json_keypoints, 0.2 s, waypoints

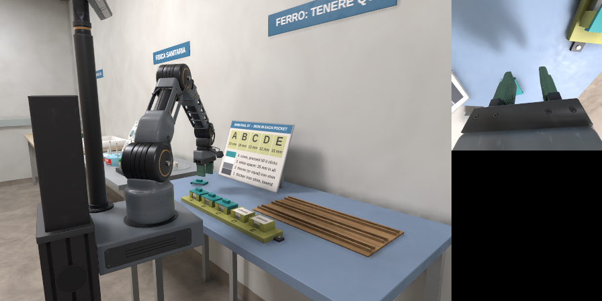R 407 314 79, 0 0 -100, -93 -38 0, 44. Base. Camera -182 -823 395, 52 84 -17, 85 -53 -2
{"arm": {"points": [406.4, 314.0, 199.4, 436.4, 326.1, 79.5, 377.2, 302.0, 79.2]}, "base": [0.0, 0.0, 0.000]}

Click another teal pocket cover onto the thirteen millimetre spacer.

{"arm": {"points": [419.9, 367.6, 197.2, 449.3, 381.2, 77.4, 391.4, 354.0, 77.1]}}
